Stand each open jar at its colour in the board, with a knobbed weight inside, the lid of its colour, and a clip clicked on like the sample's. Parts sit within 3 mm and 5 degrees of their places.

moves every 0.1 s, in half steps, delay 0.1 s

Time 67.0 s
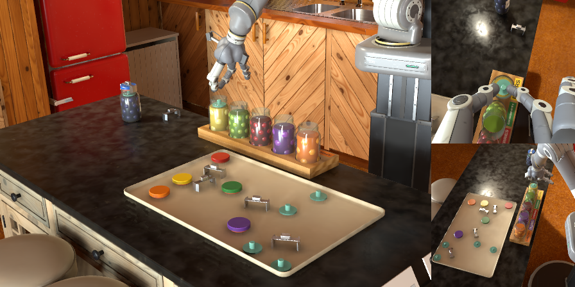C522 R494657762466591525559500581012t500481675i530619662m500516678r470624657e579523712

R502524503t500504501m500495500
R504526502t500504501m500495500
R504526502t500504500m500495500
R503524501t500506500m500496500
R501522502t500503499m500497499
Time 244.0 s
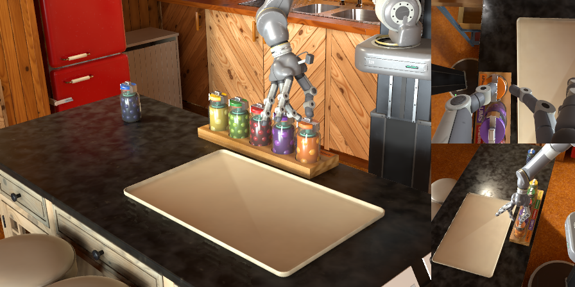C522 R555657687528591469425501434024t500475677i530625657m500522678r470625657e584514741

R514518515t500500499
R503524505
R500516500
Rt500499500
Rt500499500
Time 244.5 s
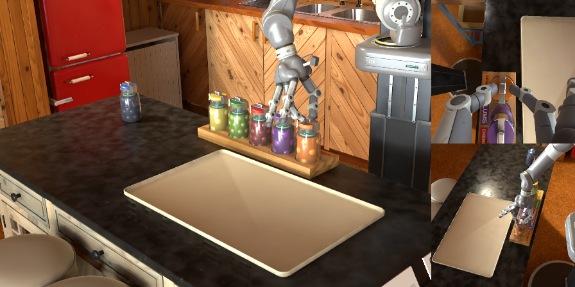C522 R558660690528591468424500434023t500476676i530625657m500522678r470625657e583514744

hold
Rt500504500m500497500
Rt500505500m500491500
Rm500495500
Rt500505500m500496500
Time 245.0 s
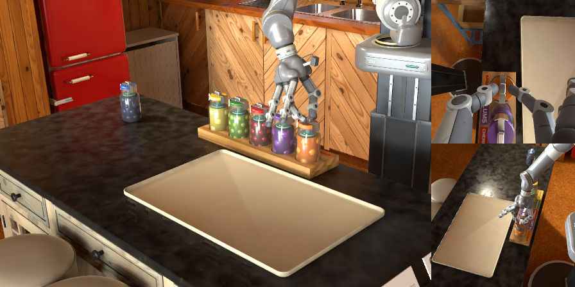C522 R558660690528591468425500434016t500479676i530625657m500518678r470625657e583514743

R500502500t500505500m500496500
Rt500502499i500499501m500497499r500499501
Ri500496504r500495504
Rt500502499i500494505m500496499r500494506
R500500500i500495504m500497499r500493506
R500494500
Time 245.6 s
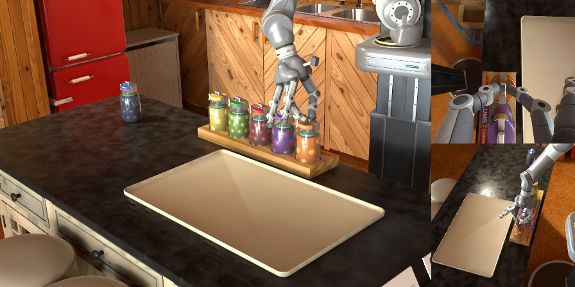C522 R558660690528591468425500434011t500481676i530620661m500515678r470621660e583514743

R500488500i500497502
R500486500
R500488500i500497502r500498501
R500492500m500499500
Rt500499500i500508494m500501500r500508493
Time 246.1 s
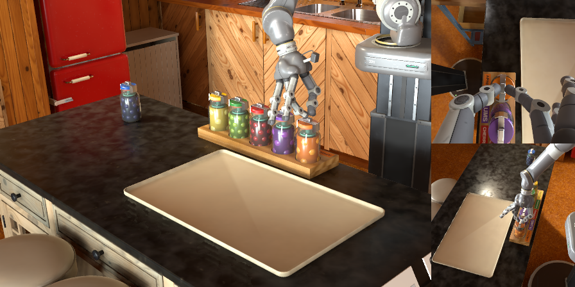C522 R558657690527591468425500434007t500483675i530616664m500513677r470616664e585513743

Rt500501500i500505496m500499500r500506496
Ri500502499r500502498
Ri500497502m500499500r500496503
Ri500496503
Ri500504496m500501500r500506496
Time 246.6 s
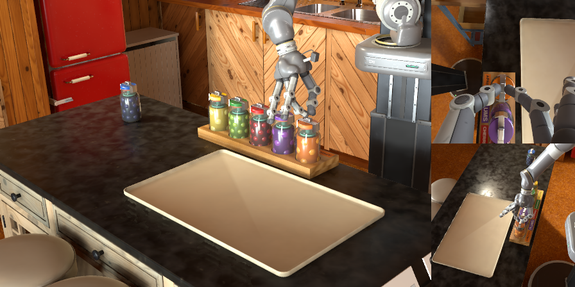C522 R558657690527591468425500434005t500484675i530619662m500512677r470618662e586513743

Ri500503498m500499500r500503498
R500498500t500502501i500506495m500499501r500506495
R498488501t500504501m500498501
R497480502500498500500m500497501
R498476504t500505500m500496500
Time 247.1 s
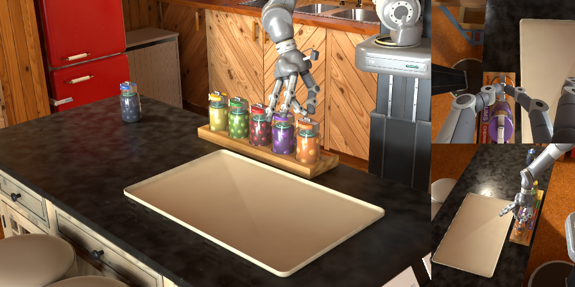C522 R558655690527591468425500434002t500486676i530622660m500511678r470624658e587512743

R498478504t500501500m500499500
R498486501t500504498i500502499m500494498r500497503
Rt500505498i500498501r500493506
Ri500496503r500493506
Rt500503499i500493505m500496498r500492506
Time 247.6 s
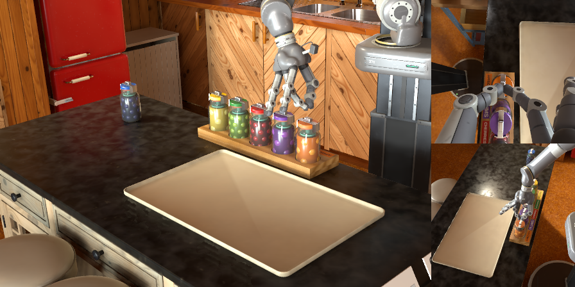C522 R558651691528591468425500434000t500489676i530620661m500508678r470621660e590510744

Ri500492506r500493505
Ri500493505r500494505
Rr500495503
hold
Rr500500499
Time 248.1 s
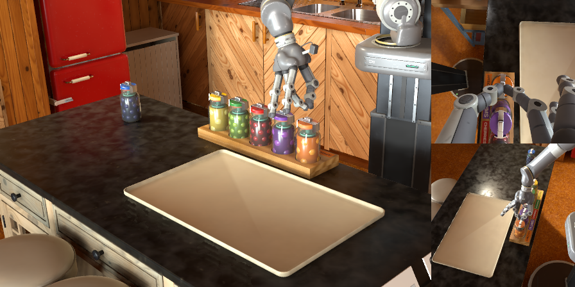C522 R558651691528591468425500434000t500489676i530611667m500509678r470611668e590510744

Rt500502499m500497499r500501500
R500498500t500501499m500498499
R500488500t500482506i500503498m500517505r500502499
R501474502t500445508i500509493m500554507r500508494
R510454508t500424501i500513490m500576501r500511491
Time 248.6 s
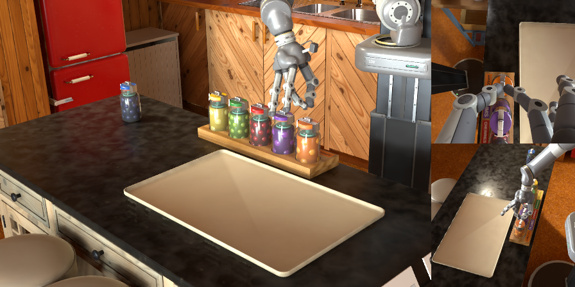C522 R558650691528591468425500434010t500483678i530612667m500516680r470612667e591510743

R522442517t500435496i500511491m500566495r500511491
R536446525
R543460530t500480493
R534474526
R522486517
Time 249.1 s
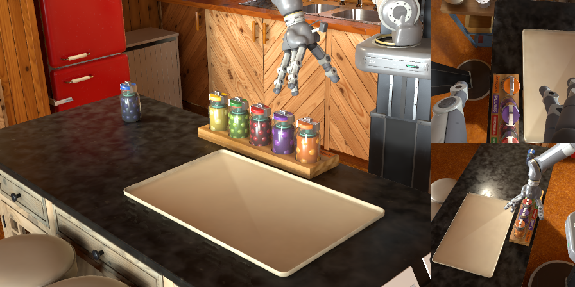C522 R566637697527591468425499434153t500411677i530624657m500590678r470624657e609503743

R510494508t500497499
hold
hold
hold
hold
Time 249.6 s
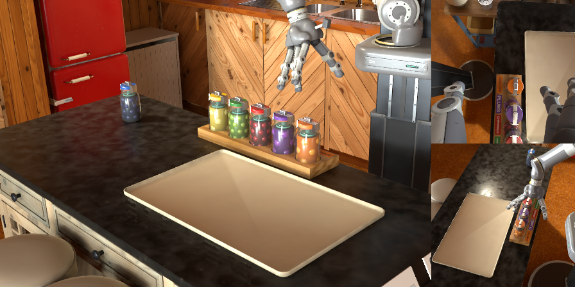C522 R567635698528591468425500434153t500407676i530624657m500590678r470624657e613502742

hold
hold
hold
hold
hold
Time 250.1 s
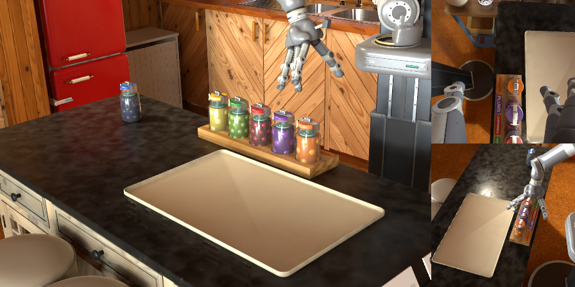C522 R567635698528591468425500434153t500407676i530624657m500590678r470624657e613502743

hold
hold
hold
hold
hold
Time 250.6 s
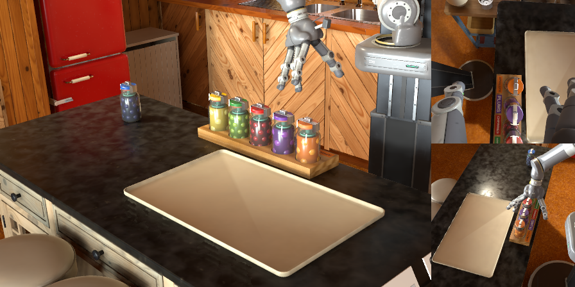C522 R567635698528591468425500434153t500407676i530624657m500590678r470624657e613502743

done
